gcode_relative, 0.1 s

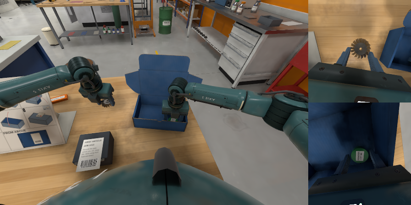R 466 -61 25, 0 -2 -100, -2 -100 2, 59. L 477 250 119, 25 0 -97, -3 -100 -1, 53. Base. Head 4 47. Camera 109 6 530, 68 5 -73, 7 -100 0

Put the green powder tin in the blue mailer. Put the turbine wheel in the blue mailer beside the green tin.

T1 G91 G1 X0.2 Y0.2 Z20.8
T2 G91 G1 X3.7 Y-21.7 Z-0.1 A0.0 B0.0 C0.0 S44.4
